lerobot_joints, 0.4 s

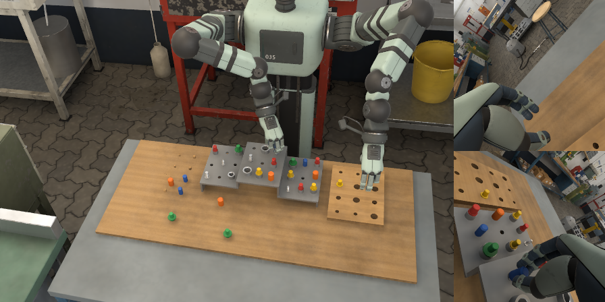R joints 113 12 68 126 57 29 -8, 399 28 969, 0 2 -100, 87 50 1, 7, tips 12 29 105, 20 49 106, 6 48 106, -8 36 48. L joints 142 37 24 101 34 -1 -28, 572 302 1053, 0 -1 -100, -100 -9 0, 26, tips 12 -19 104, 20 -58 105, 5 -59 105, -8 -34 55. Torso joints 773. Base. Camera 1514 213 2103, -67 -21 -71, -23 97 -7
{"right_j1.pos": 113.5, "right_j2.pos": 11.6, "right_j3.pos": 67.7, "right_j4.pos": 126.4, "right_j5.pos": 56.7, "right_j6.pos": 28.5, "right_j7.pos": -8.3, "right_grip.pos": 9, "right_thumb_x.pos": 12.3, "right_thumb_y.pos": 28.9, "right_thumb_z.pos": 104.9, "right_index_x.pos": 20.0, "right_index_y.pos": 49.3, "right_index_z.pos": 105.9, "right_middle_x.pos": 5.9, "right_middle_y.pos": 48.0, "right_middle_z.pos": 105.7, "right_ring_x.pos": -8.3, "right_ring_y.pos": 35.8, "right_ring_z.pos": 48.5, "left_j1.pos": 142.3, "left_j2.pos": 37.2, "left_j3.pos": 23.5, "left_j4.pos": 101.4, "left_j5.pos": 34.5, "left_j6.pos": -0.9, "left_j7.pos": -27.8, "left_grip.pos": 33, "left_thumb_x.pos": 12.5, "left_thumb_y.pos": -19.4, "left_thumb_z.pos": 104.5, "left_index_x.pos": 19.9, "left_index_y.pos": -58.4, "left_index_z.pos": 105.5, "left_middle_x.pos": 5.0, "left_middle_y.pos": -58.5, "left_middle_z.pos": 104.9, "left_ring_x.pos": -8.2, "left_ring_y.pos": -34.0, "left_ring_z.pos": 55.3, "t1.pos": 772.7, "forward.pos": 0.0, "left.pos": 0.0, "turn_left.pos": 0.0}

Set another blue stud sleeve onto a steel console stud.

{"right_j1.pos": 113.2, "right_j2.pos": 11.6, "right_j3.pos": 67.4, "right_j4.pos": 126.4, "right_j5.pos": 56.5, "right_j6.pos": 29.0, "right_j7.pos": -8.4, "right_grip.pos": 0, "right_thumb_x.pos": 12.7, "right_thumb_y.pos": 37.1, "right_thumb_z.pos": 102.7, "right_index_x.pos": 19.1, "right_index_y.pos": 44.7, "right_index_z.pos": 103.8, "right_middle_x.pos": 5.7, "right_middle_y.pos": 44.6, "right_middle_z.pos": 104.4, "right_ring_x.pos": -8.3, "right_ring_y.pos": 35.8, "right_ring_z.pos": 48.4, "left_j1.pos": 142.3, "left_j2.pos": 37.2, "left_j3.pos": 23.5, "left_j4.pos": 101.5, "left_j5.pos": 34.5, "left_j6.pos": -0.9, "left_j7.pos": -27.8, "left_grip.pos": 33, "left_thumb_x.pos": 12.6, "left_thumb_y.pos": -19.5, "left_thumb_z.pos": 104.5, "left_index_x.pos": 19.9, "left_index_y.pos": -59.0, "left_index_z.pos": 105.4, "left_middle_x.pos": 5.0, "left_middle_y.pos": -57.9, "left_middle_z.pos": 104.9, "left_ring_x.pos": -8.2, "left_ring_y.pos": -34.0, "left_ring_z.pos": 55.4, "t1.pos": 772.7, "forward.pos": -0.1, "left.pos": 0.0, "turn_left.pos": 0.0}
